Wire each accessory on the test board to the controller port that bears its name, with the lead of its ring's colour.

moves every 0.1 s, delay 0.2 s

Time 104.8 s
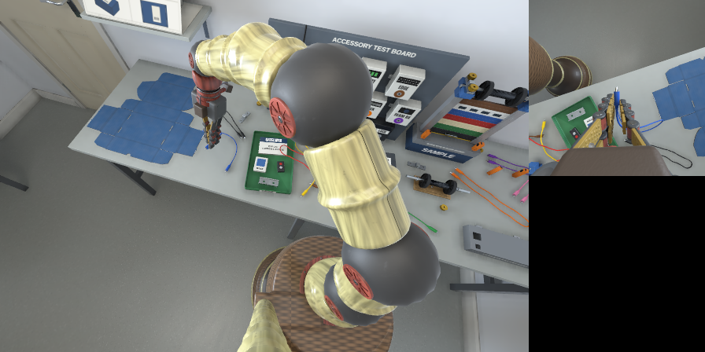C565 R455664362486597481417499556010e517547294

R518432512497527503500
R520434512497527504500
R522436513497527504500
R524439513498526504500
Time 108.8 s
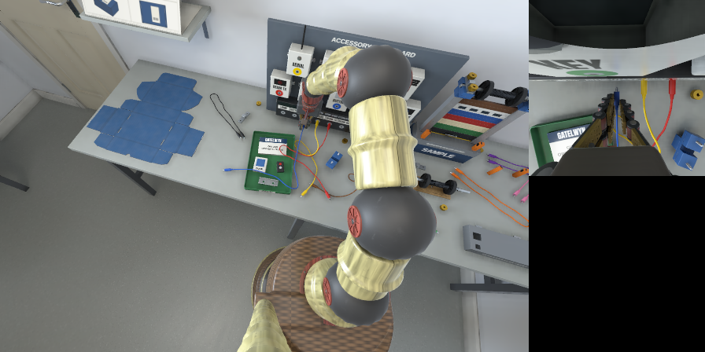C565 R546710413505598518596500473010e545569324

R503497505
R502497504
R502497503
hold
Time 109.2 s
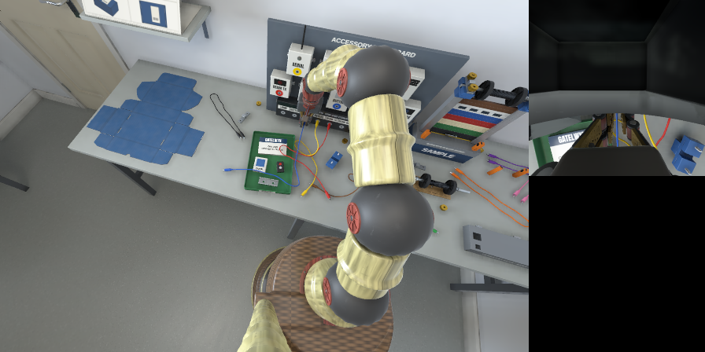C565 R547709416505598518596500473010e546571325

hold
R502497505
R503497507502500499500
R503497508
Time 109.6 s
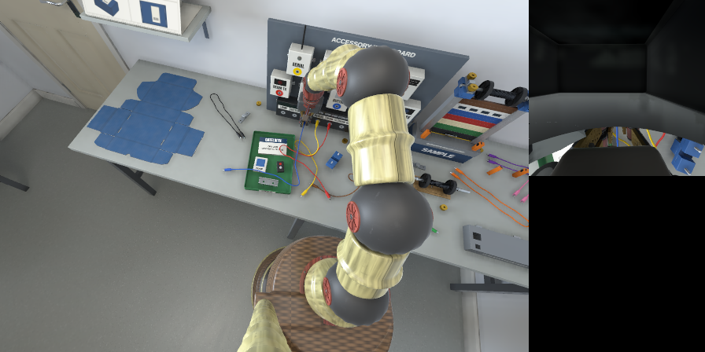C565 R547709417504598517596500473010e546571326

R503496508
R504496509503500500500
R504496510
Re500508501
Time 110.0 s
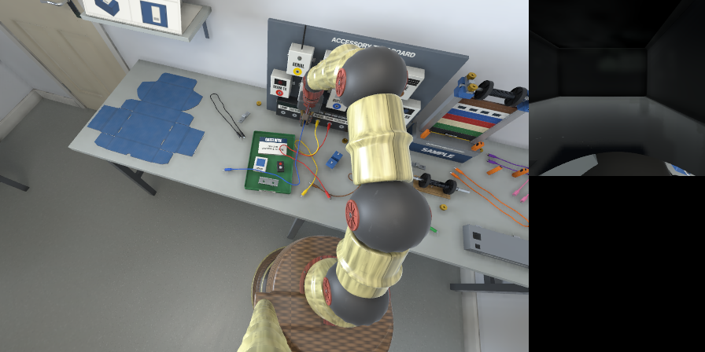C565 R548709419505598517596500473010e546572327

hold
R501497502502500500500
R500498499501500500500
R500498498
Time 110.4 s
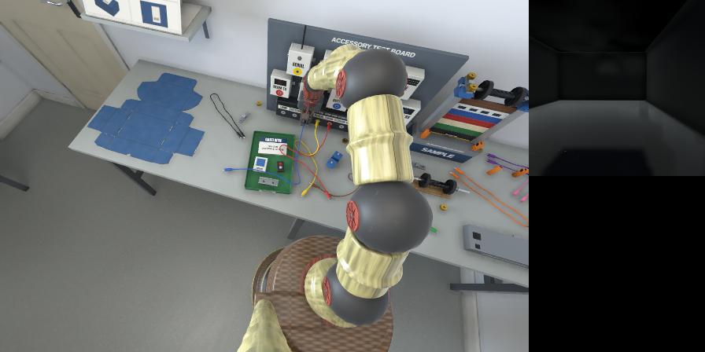C565 R548709419505598517596500473010e546573327

hold
hold
hold
hold
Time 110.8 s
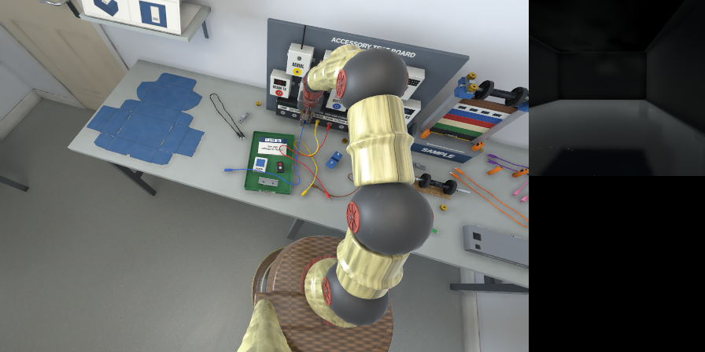C565 R548709418505598518596500473010e546572326

R500497497
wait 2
R500497497499500500512
hold
R500498497
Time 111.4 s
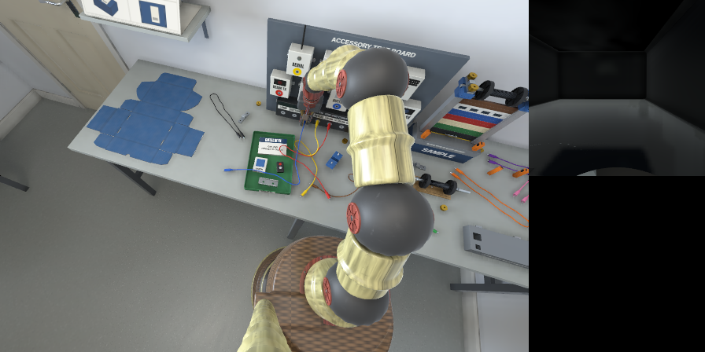C565 R548709418505598518596500473010e546572325

hold
hold
hold
R500495496
